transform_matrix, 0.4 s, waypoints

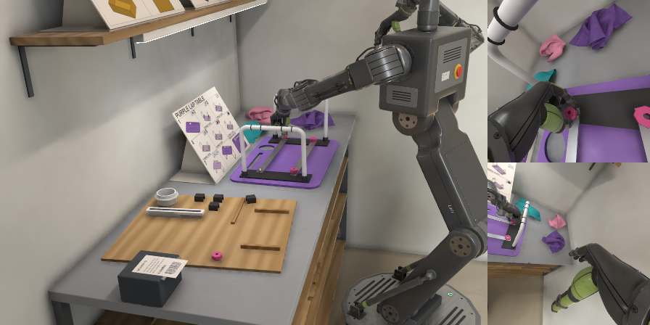R 352 -346 410, -1 0 -100, 100 -1 -1, 96, tips 15 -12 123, 21 106 124, 4 106 125, -13 107 122, -28 104 102. L 643 -14 44, -1 0 -100, -84 55 0, 6, tips 3 -31 124, 27 -60 125, 7 -45 70, -10 -42 62, -21 -41 56. Base. Camera -748 1549 742, 68 -64 -36, -70 -71 -5
right matrix: 0.006 1.000 -0.007 0.352 1.000 -0.006 0.000 -0.346 0.000 -0.007 -1.000 0.410; gripper: 0.096; thumb: 0.015 -0.012 0.123; index: 0.021 0.106 0.124; middle: 0.004 0.106 0.125; ring: -0.013 0.107 0.122; little: -0.028 0.104 0.102
left matrix: -0.546 -0.838 -0.005 0.643 -0.837 0.546 -0.005 -0.014 0.007 0.002 -1.000 0.044; gripper: 0.006; thumb: 0.003 -0.031 0.124; index: 0.027 -0.060 0.125; middle: 0.007 -0.045 0.070; ring: -0.010 -0.042 0.062; little: -0.021 -0.041 0.056
base: 0.000 0.000 0.000

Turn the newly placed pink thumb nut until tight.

right matrix: 0.006 1.000 -0.007 0.353 1.000 -0.006 -0.001 -0.346 -0.001 -0.007 -1.000 0.410
left matrix: -0.548 -0.837 -0.005 0.644 -0.837 0.548 -0.005 -0.015 0.007 0.001 -1.000 0.044; gripper: 0.008; thumb: -0.003 -0.030 0.125; index: 0.033 -0.063 0.125; ring: -0.010 -0.042 0.061
